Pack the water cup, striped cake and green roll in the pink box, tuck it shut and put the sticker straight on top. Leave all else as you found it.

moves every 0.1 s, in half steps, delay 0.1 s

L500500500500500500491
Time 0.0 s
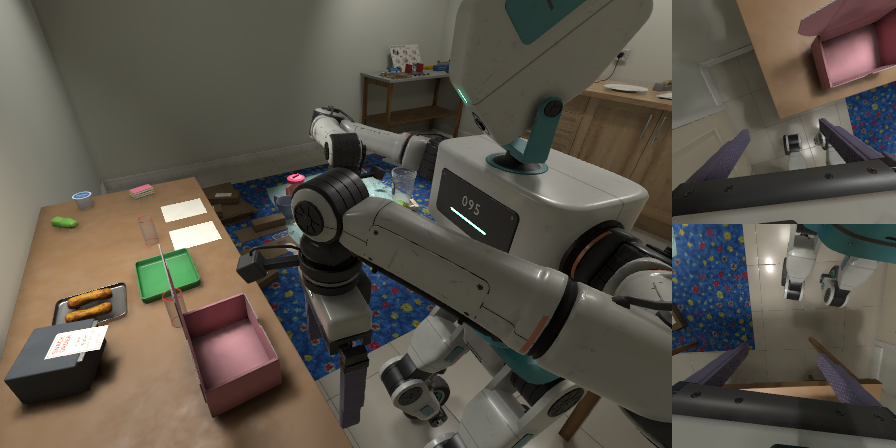C532 R505625408500600500533500406128e495567482 L499608323500600500467500594128e560551281

L501500465495492503500
L501498411489480506481
L502498374486472508500
L503498366486470510491
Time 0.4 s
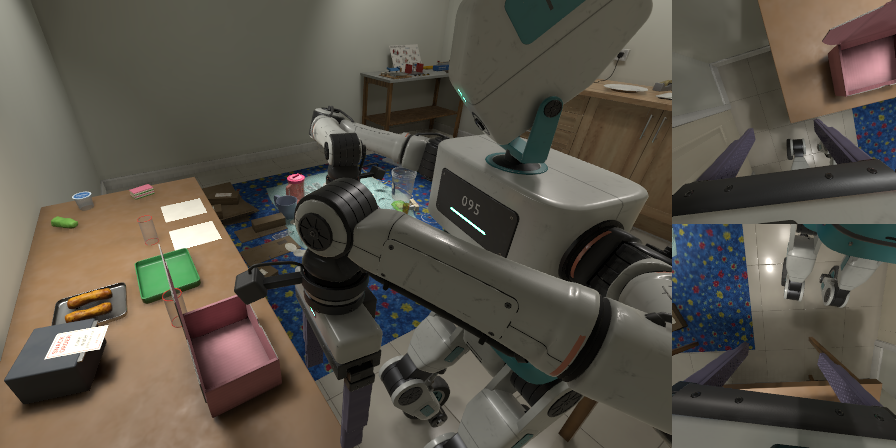C532 R505624408500600500533500406128e495567482 L499608307496600493455504589109e567552276

L503498370484470511500e550502471
L501498370484470511491
L501496370486470511500
L503498368485472513490
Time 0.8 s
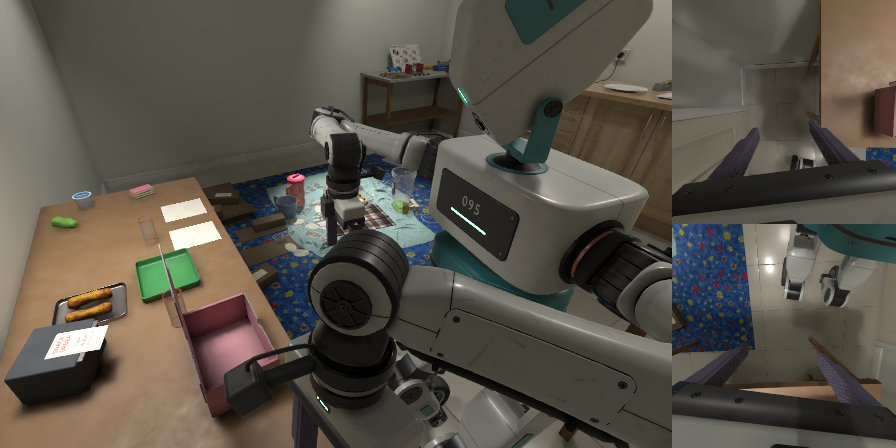C532 R505625408500600500533500406128e495567482 L499607281492598483437508577091e574553271

L501496368485472515500
L501496370485472515495
L501496370485472515500e527508489
L503498370486472518500e522506490
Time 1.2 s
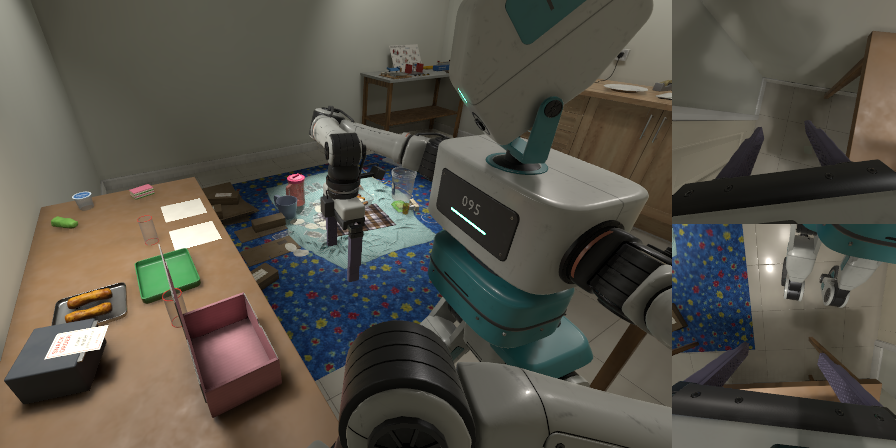C532 R504624408500600500533500406128e495567482 L500606249486594469419507559076e583557266

L503496370488472520500
L501494370488472520500
L500496404489480514500
L498498459
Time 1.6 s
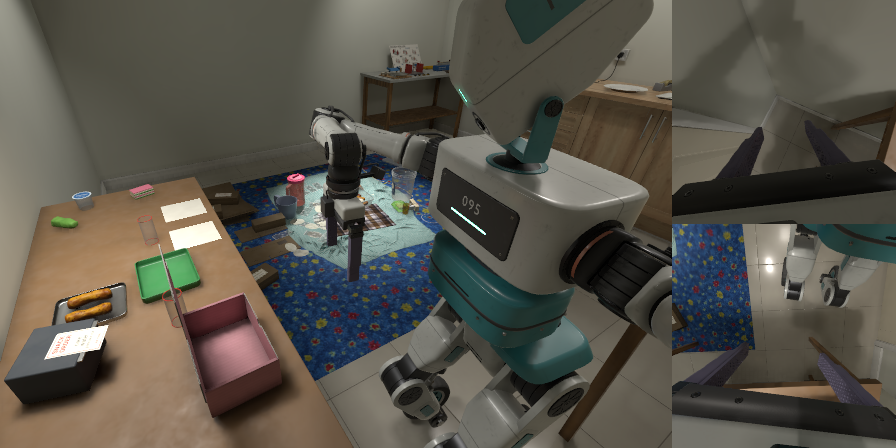C532 R505625408500600500533500406128e495567482 L501606223481589458409500542076e586559265

hold
hold
hold
hold
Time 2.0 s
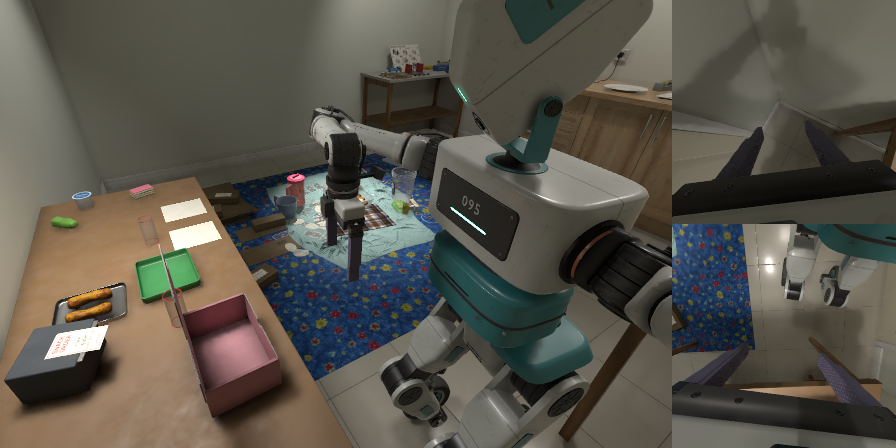C532 R505625408500600500533500406128e495567482 L500605222481588457409500542076e586559265

hold
B500500495
B500500487
B500500478
L498500502 B500500469
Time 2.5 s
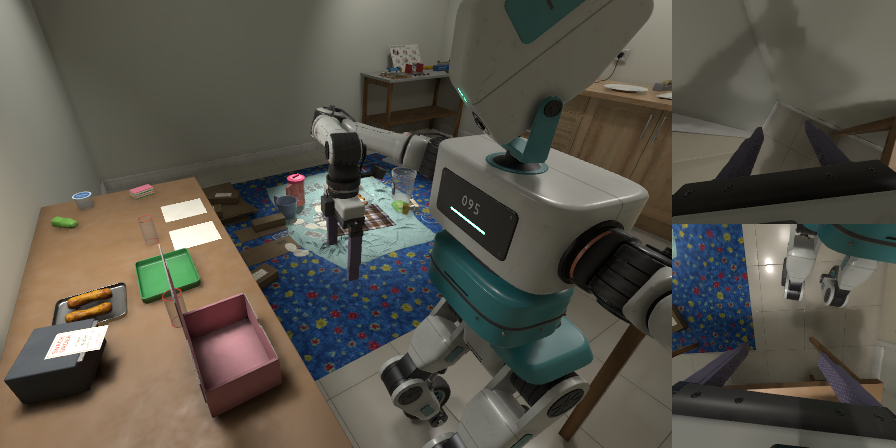C532 R505624410500600500531500405128e498567485 L496605224479588458410500544076e581559265

R500500502 B500500461
B500500454
L500500502 B500500447
B500500440
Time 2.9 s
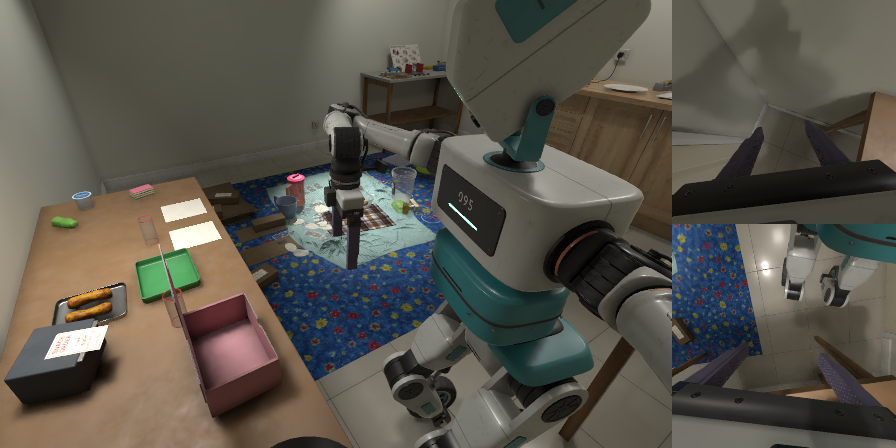C532 R507624422500600500518500402128e511567499 L474605239474588461417500555076e562559269

L498500502 B500500435
B500500430
L500500502 B500500426
B500500423
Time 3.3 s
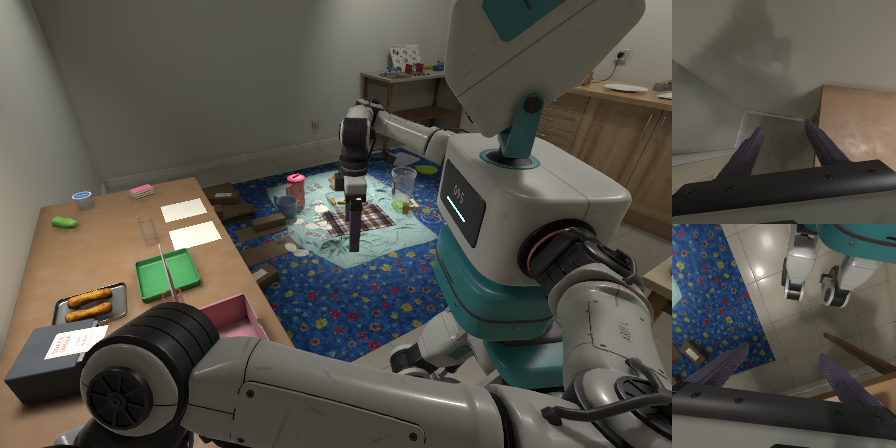C532 R513624438500600500501500400128e528567511 L448606263468588466428500569076e543559276

R502500500 B500500421
L500498500 B500500419
B500500419
B500500420
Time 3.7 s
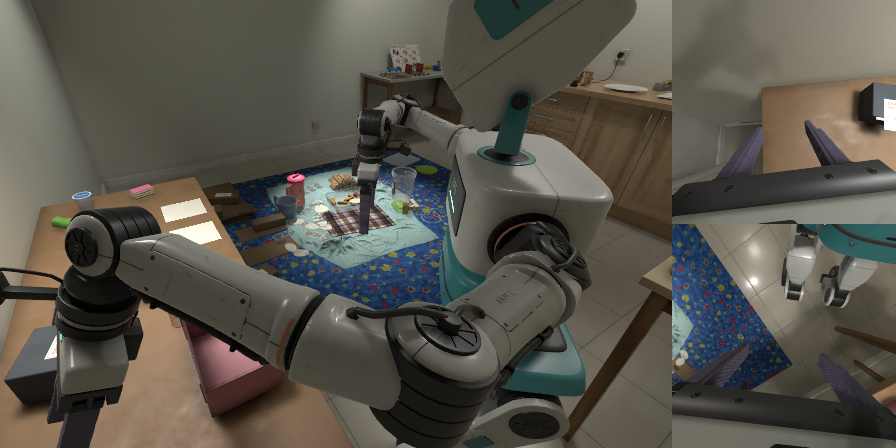C532 R525625457500600500477500403128e557567524 L419606303461588475446500584076e515559293

L500500500 B500500422
B500500424
B500500427
B500500431
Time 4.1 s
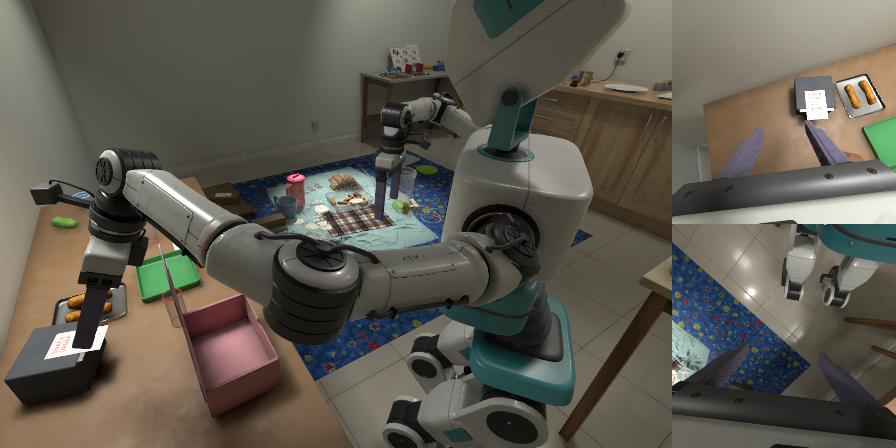C532 R543625474500600500451500413128e596567530 L400605355455588486471500596076e487559322

B500500437
L500500498 B500500443
B500500450
B500500457
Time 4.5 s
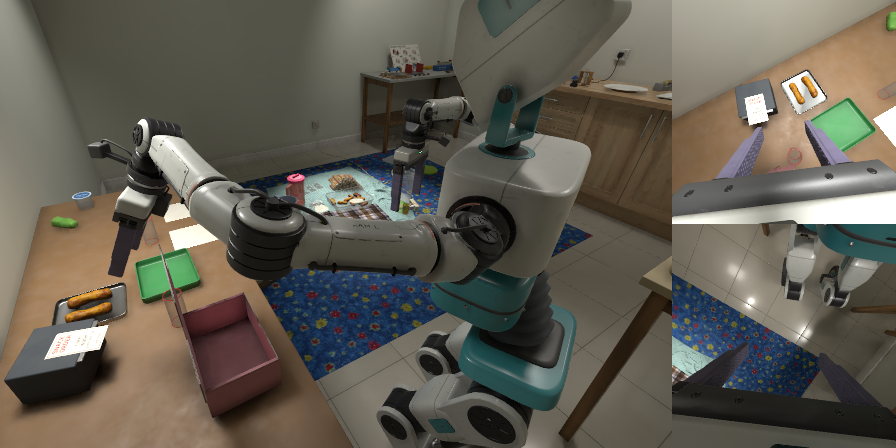C532 R557625482500600500437500422128e615567529 L396605388454588494487501599076e478559338

L500500498 B500500464
R498500500 B500500472
B500500481
L498500498 B500500490
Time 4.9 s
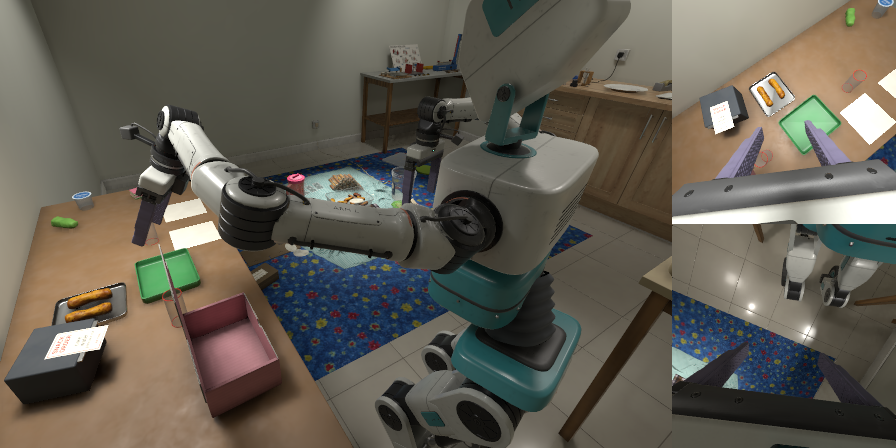C532 R566624486500600500429500430128e629567526 L396605411453588499499500600076e472559352

L499500496 B501500497
B506500500
B512500500
B519500500
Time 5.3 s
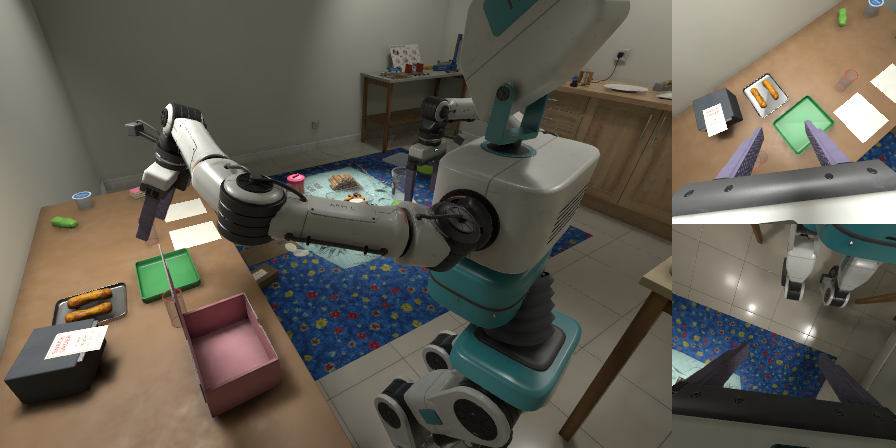C532 R567624488500600500428500431128e630567528 L395605415453588500501500600076e469559356

B526500500
B533500500
B539500500
B544500500
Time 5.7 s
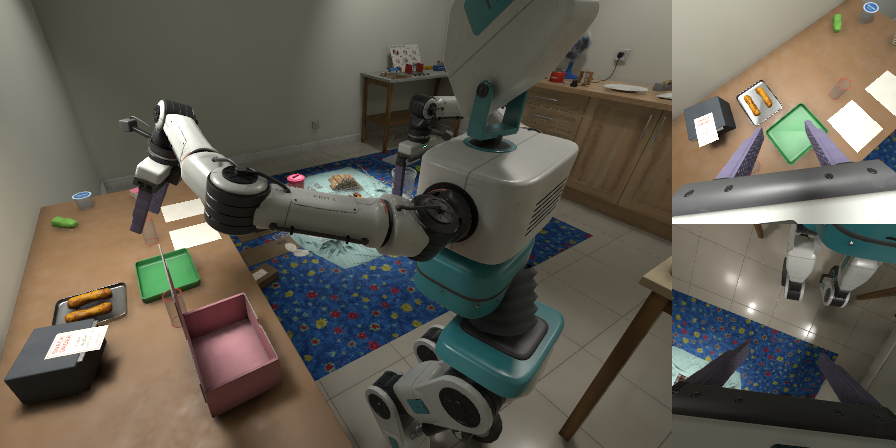C532 R558624497500600500428500431128e620567538 L387605424453588500501500600076e460559366

B549500500
B554500499
B559500499
B562500500
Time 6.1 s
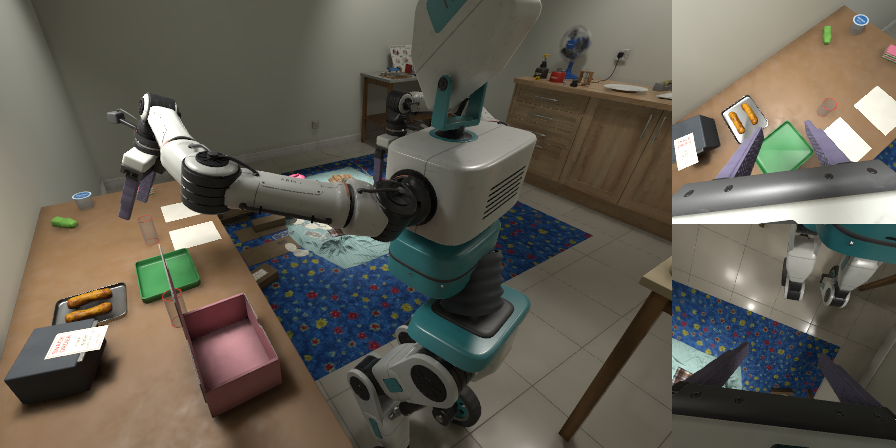C532 R545624511500600500428500431128e609567550 L373605438453588500501500600076e448559378

B565500500
B567500500
B570500500
B571500500
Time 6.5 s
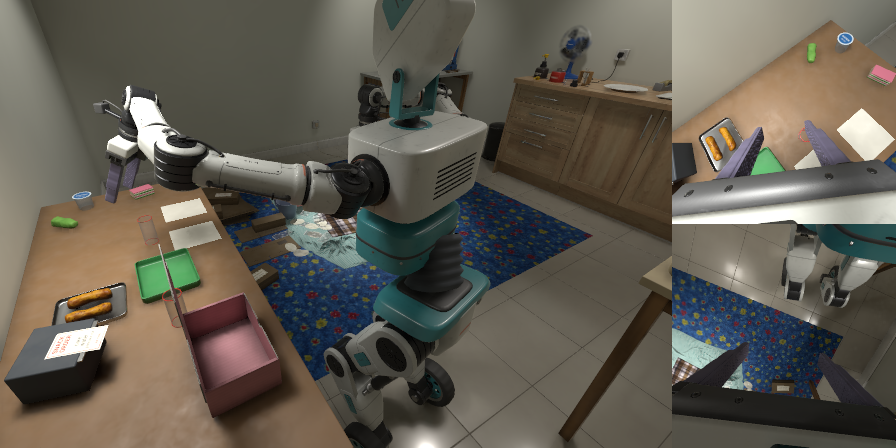C532 R523624534500600500428500431128e583567576 L351605462453588500501500600076e423559404

B571500500
B571500500
B571500500
B569500500
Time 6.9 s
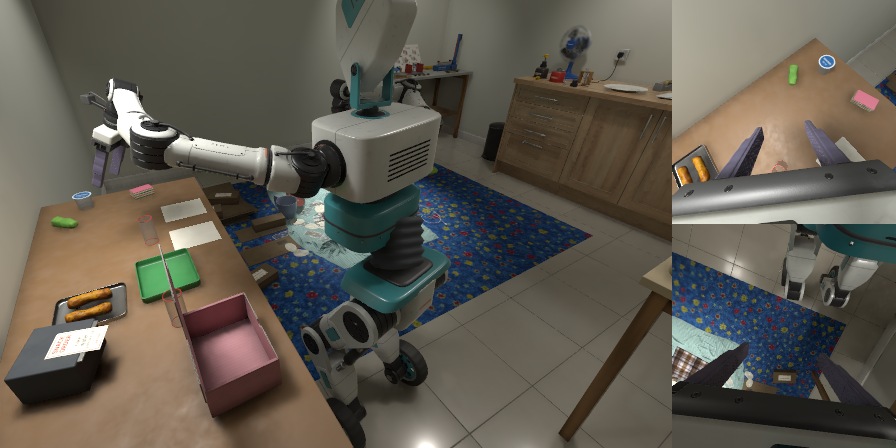C532 R504624554500600500428500431128e567567593 L332605482453588500501500600076e406559422

B567500500
B564500500
B561500500
B557500500
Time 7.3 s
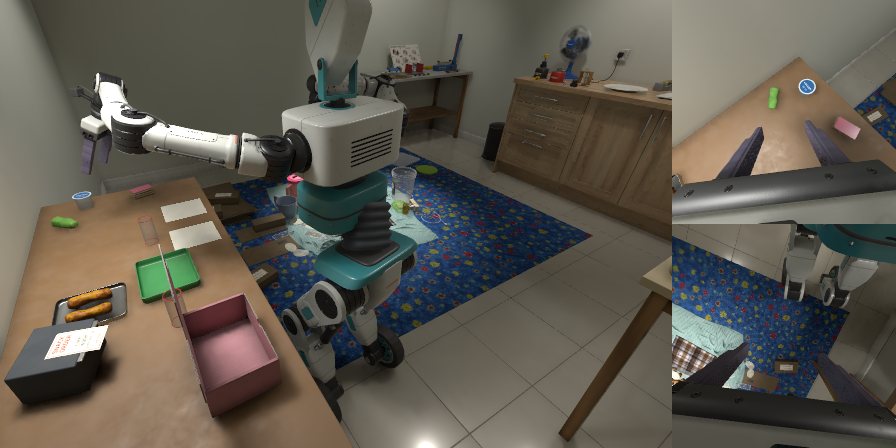C532 R481625579500600500428500431128e542567620 L309606506453588500501500600076e381559448

B553500500
B548500499
B542500499
B537500500
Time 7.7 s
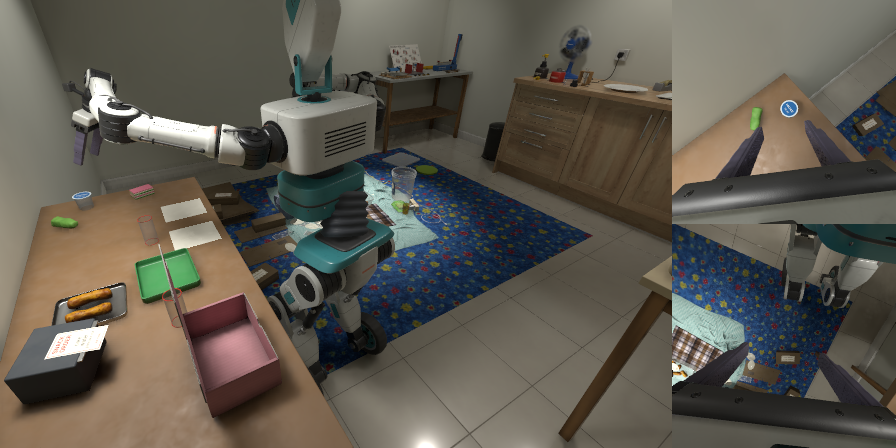C532 R467625593500600500427500431128e530567632 L295606521453588500501500600076e369559461

B531500500
B524500500
B517500500
B511500500
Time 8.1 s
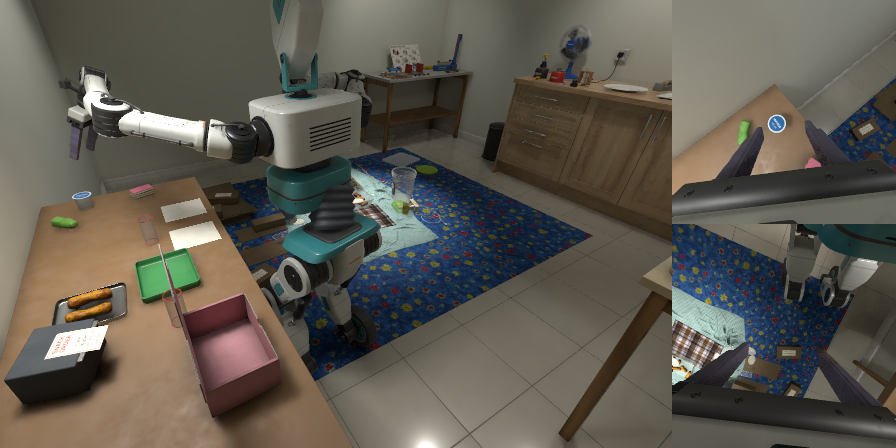C532 R456625604500600500427500431128e519567644 L284606532453588500501500600076e358559472

hold
hold
hold
hold
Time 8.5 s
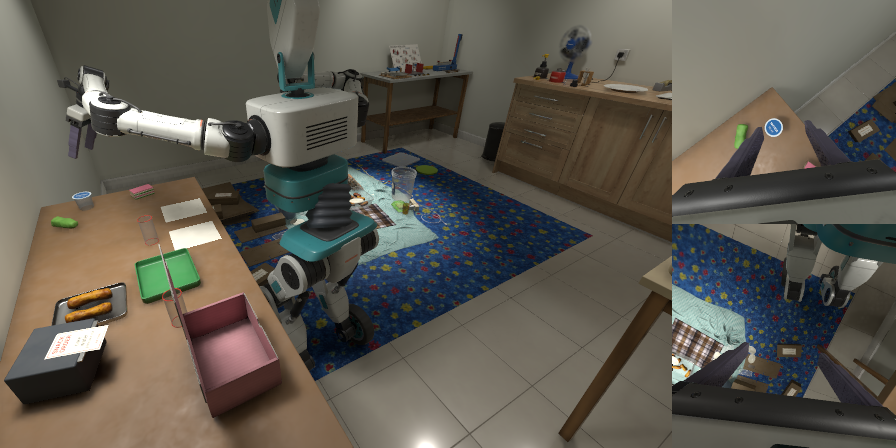C532 R455625606500600500427500431128e519567644 L283606533453588500501500600076e358559473

hold
hold
hold
L489532486
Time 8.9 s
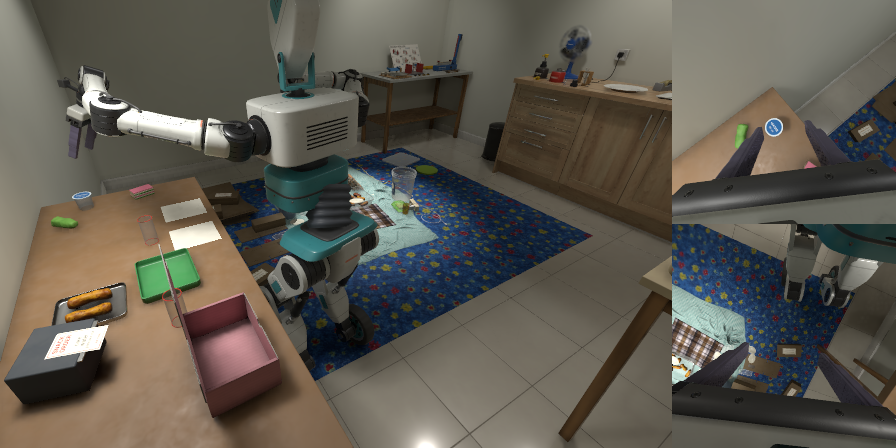C532 R455625605500600500427500431128e519567644 L283605533453588500501500600076e358559473

L479564473
L474580466
L473576468
L473574468
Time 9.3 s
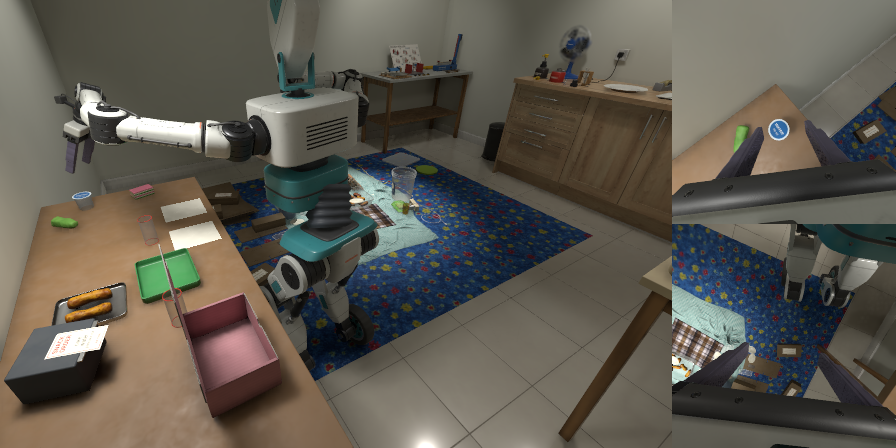C532 R455624605500600500427500431128e519567644 L278621527453588500501500600076e357566469

L475568471
L485542481
L497514493
L502500500
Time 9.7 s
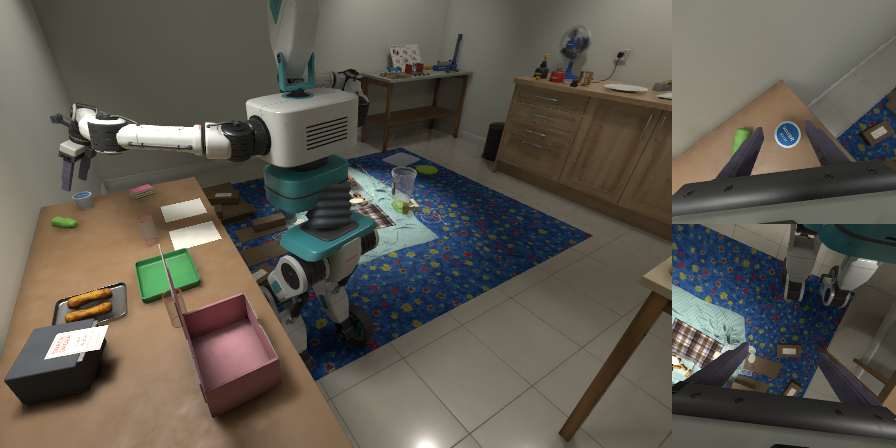C532 R455624605500600500427500431128e519567644 L275631523453588500501500600076e357569467

hold
L500504502
L495524505
L493548507500500500497
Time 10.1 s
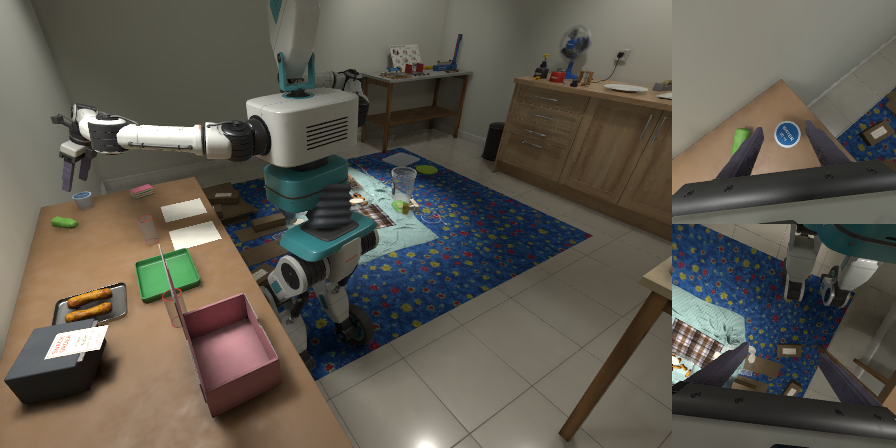C532 R455624605500600500427500431128e519567644 L275631523453588500501500600076e357569467

L495558505
L498552502
L500540500500500500497
L502530500
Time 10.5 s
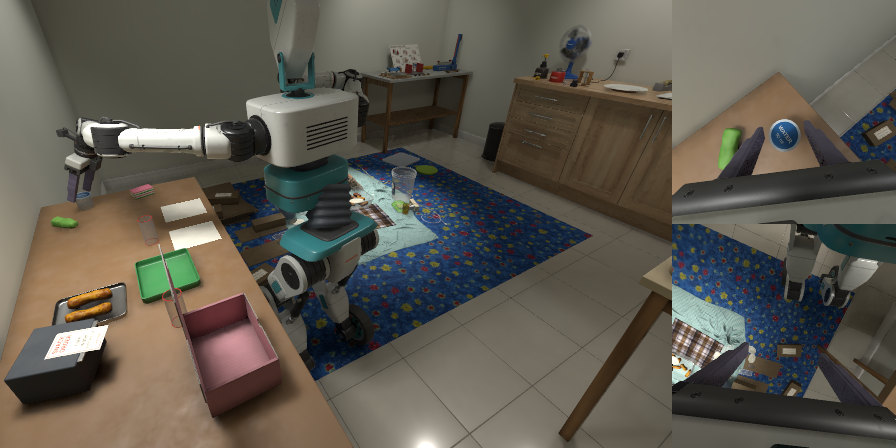C532 R455624605500600500427500431128e519567644 L274643524453588500501500600070e356573469

L502516500500500500497
L500506500
L500500500502500500497
hold
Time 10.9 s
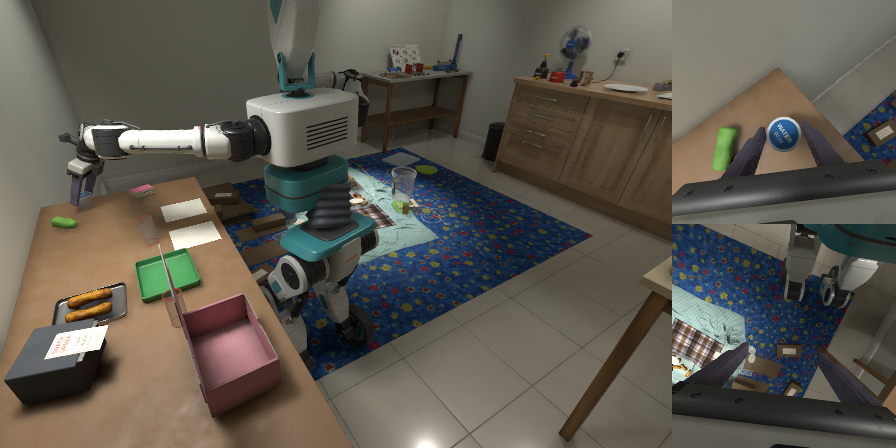C532 R455625605500600500427500431128e519567644 L274646524453588500501500600064e356574469

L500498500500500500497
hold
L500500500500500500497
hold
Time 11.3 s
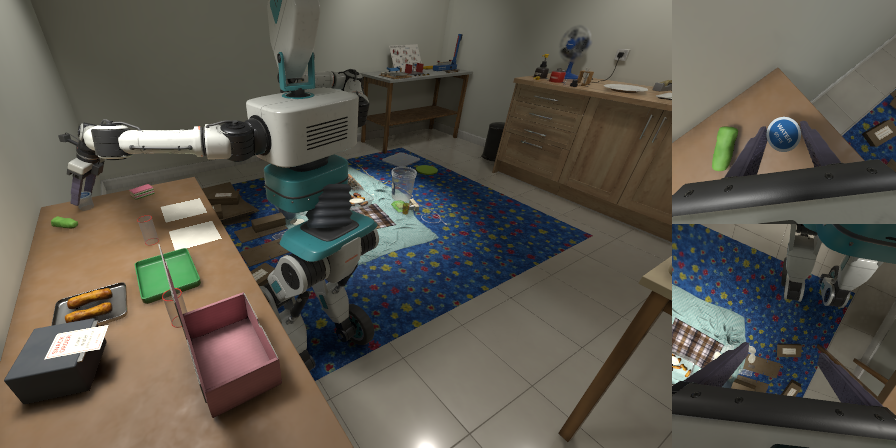C532 R455625605500600500427500431128e519567644 L274646524453588500501500600058e356574469

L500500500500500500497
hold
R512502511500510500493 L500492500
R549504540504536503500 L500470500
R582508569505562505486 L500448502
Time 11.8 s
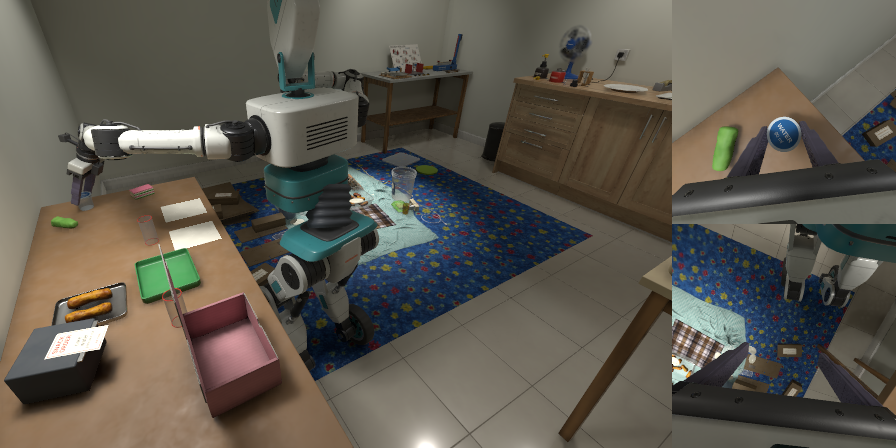C532 R456625606500600500425500433128e520567644 L274646524453588500501500600057e356574469

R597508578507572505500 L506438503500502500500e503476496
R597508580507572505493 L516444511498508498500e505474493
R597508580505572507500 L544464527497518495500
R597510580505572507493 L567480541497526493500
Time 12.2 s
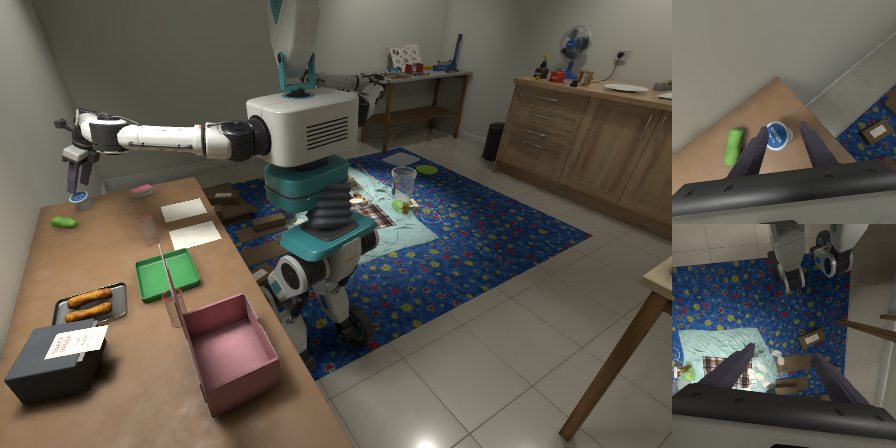C532 R478627625496600506401497485107e556574635 L276633526454589502505500600057e357569467

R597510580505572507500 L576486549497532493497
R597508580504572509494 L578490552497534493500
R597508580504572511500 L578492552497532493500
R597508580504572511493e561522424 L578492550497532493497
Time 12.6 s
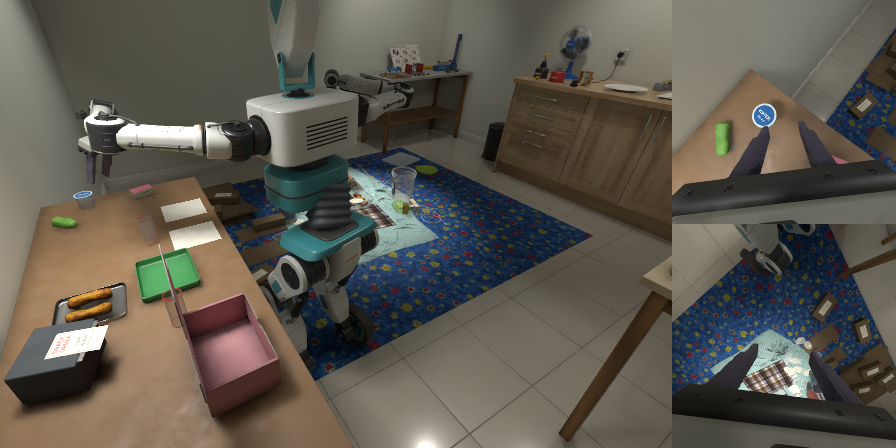C532 R500629642494599511408490539094e578579618 L293630537460591511529502596052e358568464

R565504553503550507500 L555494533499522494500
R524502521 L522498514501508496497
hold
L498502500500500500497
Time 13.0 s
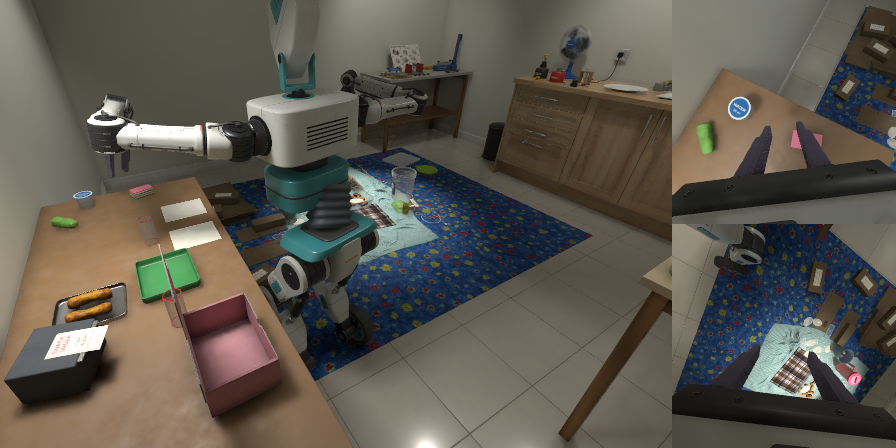C532 R511630651493599514424485563087e583581612 L303629542464592515541502591046e358568464

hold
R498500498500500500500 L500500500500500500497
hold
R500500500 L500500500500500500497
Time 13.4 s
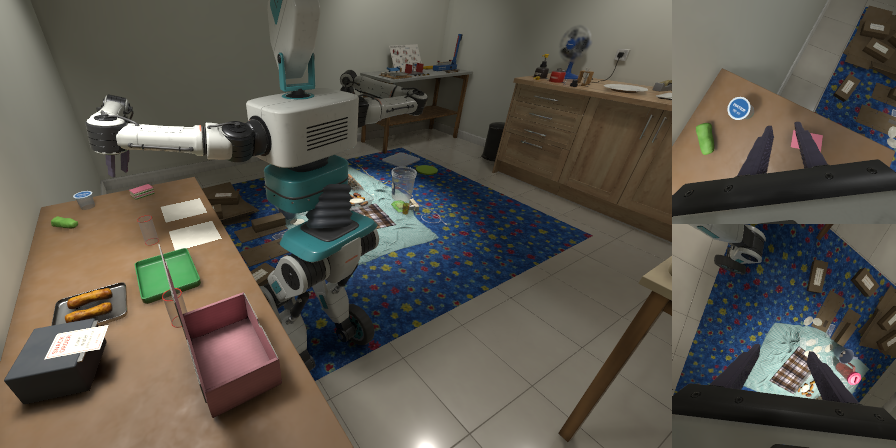C532 R511630651493599514424485563087e583581612 L302629543464592515541502591040e358568464

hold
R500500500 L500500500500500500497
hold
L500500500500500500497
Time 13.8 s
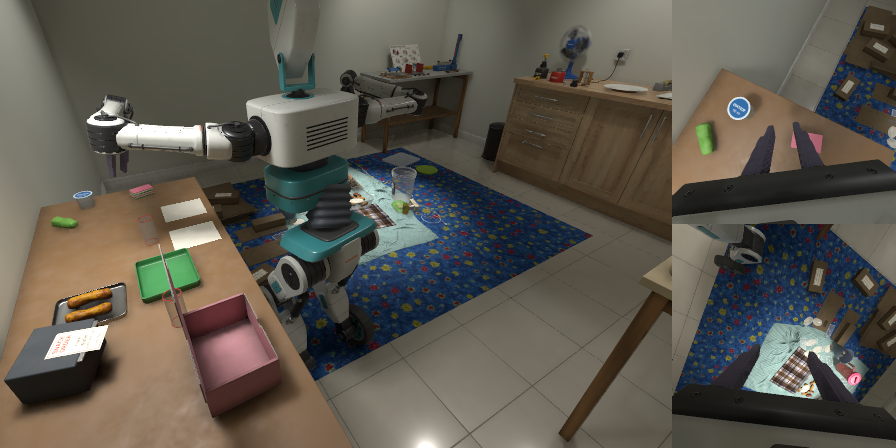C532 R511630651493599514424485563087e583581612 L303629542464592515541502591034e358568464

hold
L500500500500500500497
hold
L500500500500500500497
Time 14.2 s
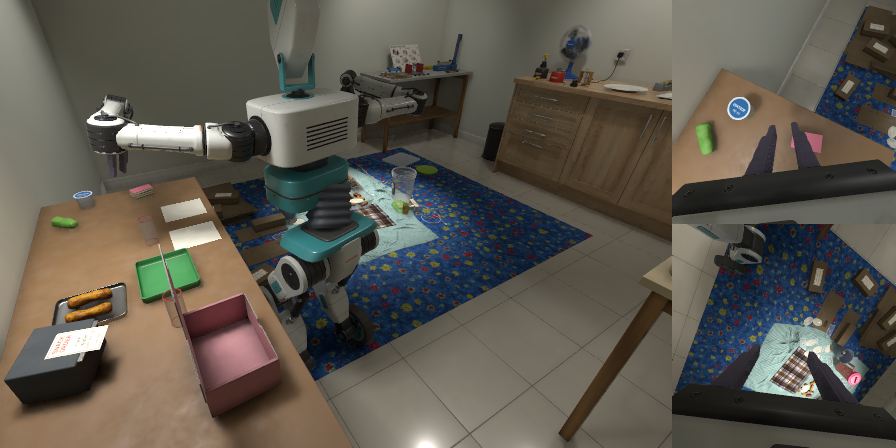C532 R511630651493599514424485563087e583581612 L303629543464592515541502591028e358568464

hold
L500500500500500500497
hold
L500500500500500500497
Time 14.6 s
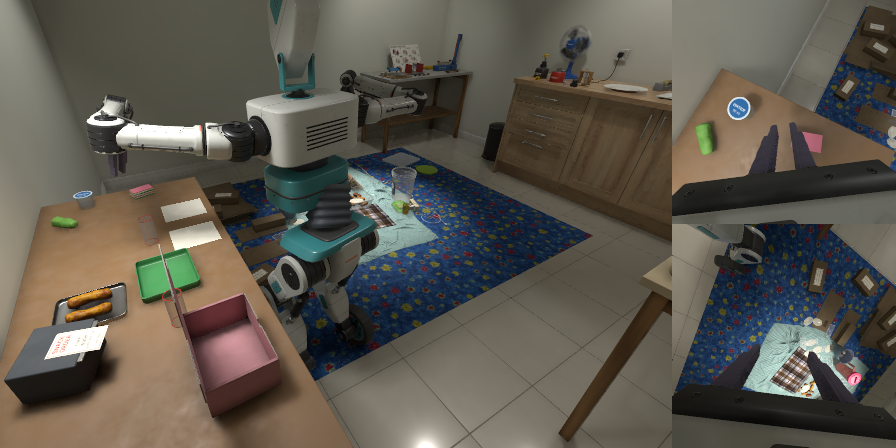C532 R511630651493599514424485563087e583581612 L303629543464592515541502591022e358568464

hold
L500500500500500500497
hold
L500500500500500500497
